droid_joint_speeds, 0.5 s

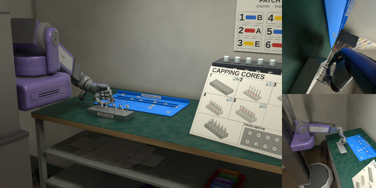R joints -28 63 98 -61 -103 46, 482 32 847, -57 -74 -36, 80 -60 -5, 0, tips 18 37 104, 19 57 104, 7 33 78, -8 30 70, -18 31 62. Torso joints 703. Base. Camera -752 -1071 1341, 78 57 -26, 59 -81 0

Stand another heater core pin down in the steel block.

[0.01, 0.06, 0.033, 0.01, -0.05, 0.05, 0.99, -0.001, -0.014, 0.001, 0.000, 0.016, 0.003, 0.000, 0.003, 0.008, 0.001, 0.001, 0.009, -0.002, 0.002, 0.003, 0.000, 0.000, 0.000, 0.000]
